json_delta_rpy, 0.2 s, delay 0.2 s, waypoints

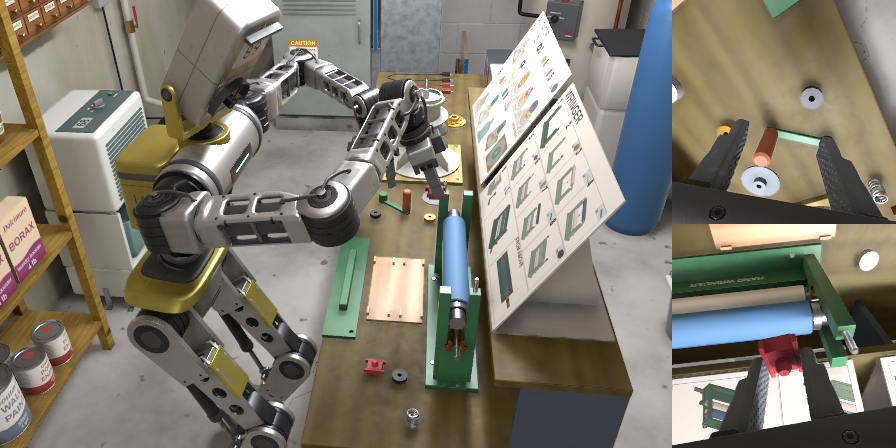R 495 56 282, 37 8 -92, -22 98 0, 28. L 345 330 125, 16 1 -99, -77 63 -12, 59. Base. Camera 551 -1046 949, -19 80 -57, 98 21 -3

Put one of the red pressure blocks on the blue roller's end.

{"right": {"position": {"x": 26.1, "y": 49.4, "z": 5.9}, "rotation": {"roll": 0.4, "pitch": -1.5, "yaw": -5.0}, "grip": 0.23}, "left": {"position": {"x": -19.6, "y": 63.2, "z": -21.9}, "rotation": {"roll": 0.9, "pitch": 3.1, "yaw": -11.0}}, "base": {"forward": -0.4, "left": 0.0, "turn_left": 0.0}}
